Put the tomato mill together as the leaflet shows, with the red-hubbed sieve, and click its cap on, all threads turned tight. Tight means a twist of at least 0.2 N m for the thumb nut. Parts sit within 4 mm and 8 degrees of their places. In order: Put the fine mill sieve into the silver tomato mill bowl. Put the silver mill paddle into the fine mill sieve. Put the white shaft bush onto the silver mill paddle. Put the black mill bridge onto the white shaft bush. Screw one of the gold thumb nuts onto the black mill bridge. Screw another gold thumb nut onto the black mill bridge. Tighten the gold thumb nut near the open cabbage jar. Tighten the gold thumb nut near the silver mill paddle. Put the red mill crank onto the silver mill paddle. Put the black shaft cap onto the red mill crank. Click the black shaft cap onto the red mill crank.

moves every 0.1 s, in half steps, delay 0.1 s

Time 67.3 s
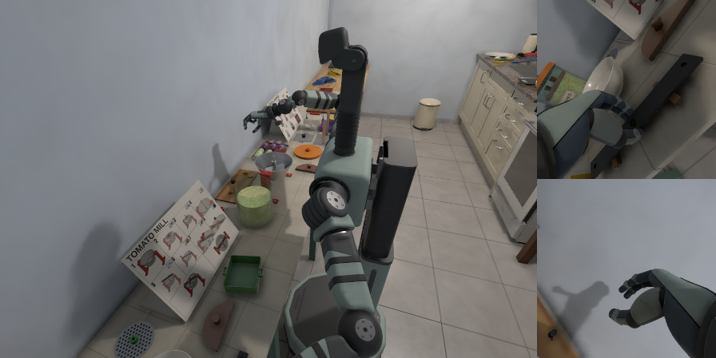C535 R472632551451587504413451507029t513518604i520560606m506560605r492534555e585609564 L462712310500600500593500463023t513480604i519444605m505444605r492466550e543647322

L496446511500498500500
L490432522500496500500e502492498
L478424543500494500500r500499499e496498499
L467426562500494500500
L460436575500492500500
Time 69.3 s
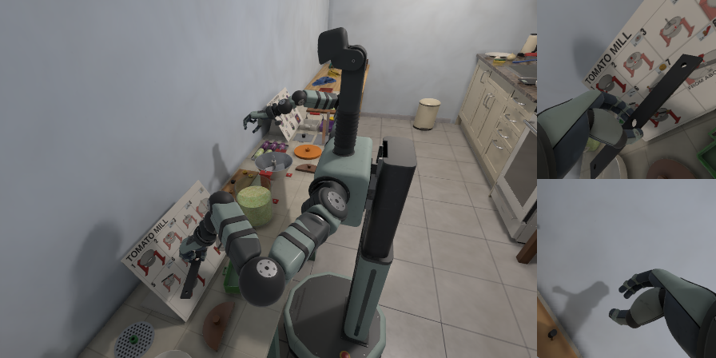C535 R472632551451587504413451507029t513518604i520560606m506560605r492534555e585609564 L438664393500600499600500496023t513480604i519444605m505444605r492464547e488603338

L538464597502488500500e465374611
L542466596502488500500e484376624
L547466595502490500500e508382633
L551466594500490500500e529392637
L553468591500490500500e538414631
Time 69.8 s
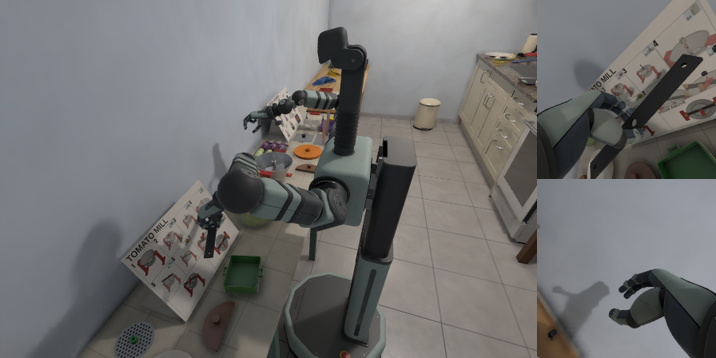C535 R472632552451587504413451508029t513518604i520560606m506560605r492534555e585609564 L448655419499600499600501506023t513480604i519444605m505444605r492464547e487571371

L554470587502490498500
L552474577502490498500
L545478564500492500500
L533482544500494500500
L522488528
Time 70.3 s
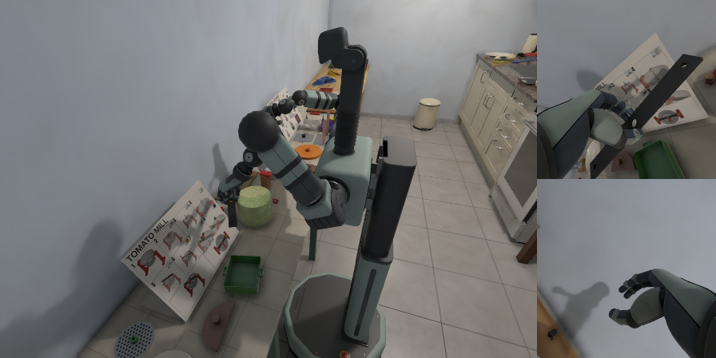C535 R472632552451587504413450508029t513518604i520560606m506560605r492534555e585609564 L461648440500600499599501515023t513480604i519444605m505444605r492464547e496560395

L511494512
hold
hold
L502498498
Lt500484496i499508498m500507498 B500500499
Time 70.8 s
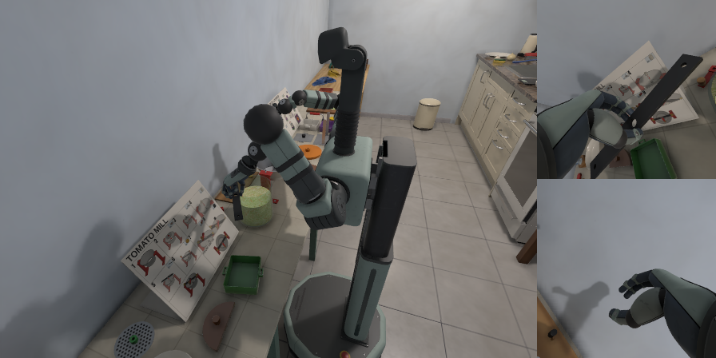C535 R472632552451587504413451507029t513518604i520560606m506560605r492534555e585609564 L463647443500600499599500516023t513480604i519444605m505444605r492464547e496560396

B501494492
B504485480
B507473465
B508463451
B509455440
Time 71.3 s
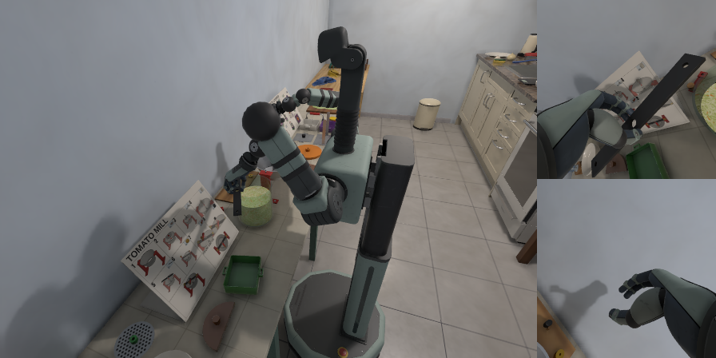C535 R484632570452587509414451516029t513518604i520560606m506560605r492534555e598609572 L465647463500600500600500507023t512479604i519444605m505444606r492464547e494560414

B510450433
B511446428
B511445426
B510447428
B509451434
